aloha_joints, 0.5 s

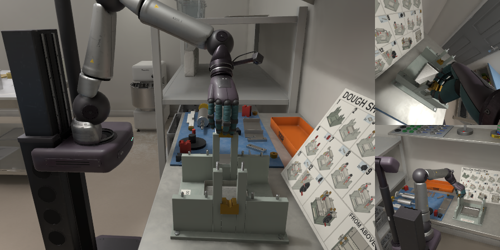R joints -18 16 -27 99 -33 62 92, 494 -141 176, -1 1 -100, 9 -100 -1, 20, tips 15 27 125, 21 63 125, 4 62 125, -12 60 122, -27 59 109. Torso joints 574. Base. Camera 450 -843 439, -9 94 -34, 100 8 -2
[-0.315, 0.288, -0.470, 1.730, -0.567, 1.079, 1.609, 0.21, 0.015, 0.027, 0.125, 0.021, 0.063, 0.125, 0.004, 0.062, 0.125, -0.012, 0.060, 0.122, -0.027, 0.059, 0.109, 0.574, 0.000, 0.000, 0.000]

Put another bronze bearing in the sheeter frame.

[-0.289, 0.330, -0.464, 1.769, -0.531, 0.998, 1.616, 0.06, 0.015, 0.043, 0.121, 0.020, 0.055, 0.123, 0.004, 0.059, 0.124, -0.012, 0.056, 0.120, -0.027, 0.059, 0.109, 0.574, 0.000, 0.000, 0.000]
